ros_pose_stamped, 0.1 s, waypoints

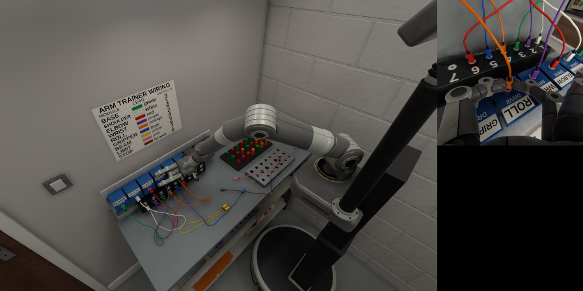R 671 451 177, 45 47 -76, -3 86 51, 7, tips 0 -18 156, 30 126 155, 0 12 160, -30 125 157. Base. Camera -53 759 1084, 56 -49 -67, -68 -74 -2
pose: {position: {x: 0.6714, y: 0.4512, z: 0.1769}, orientation: {x: 0.046, y: 0.936, z: 0.263, w: 0.230}}
gripper: {position: 0.0071}
thumb: {thumb_x: 0.0000, thumb_y: -0.0184, thumb_z: 0.1561}
index: {index_x: 0.0303, index_y: 0.1264, index_z: 0.1554}
middle: {middle_x: 0.0000, middle_y: 0.0119, middle_z: 0.1599}
ring: {ring_x: -0.0303, ring_y: 0.1249, ring_z: 0.1568}
base: {forward: 0.0000, left: 0.0000, turn_left: 0.000}

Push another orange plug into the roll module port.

pose: {position: {x: 0.6751, y: 0.4508, z: 0.1765}, orientation: {x: 0.045, y: 0.935, z: 0.266, w: 0.228}}
gripper: {position: 0.0000}
thumb: {thumb_x: 0.0000, thumb_y: -0.0118, thumb_z: 0.1521}
index: {index_x: 0.0303, index_y: 0.1261, index_z: 0.1559}
middle: {middle_x: 0.0000, middle_y: 0.0009, middle_z: 0.1537}
ring: {ring_x: -0.0303, ring_y: 0.1258, ring_z: 0.1561}
base: {forward: 0.0001, left: 0.0000, turn_left: 0.000}
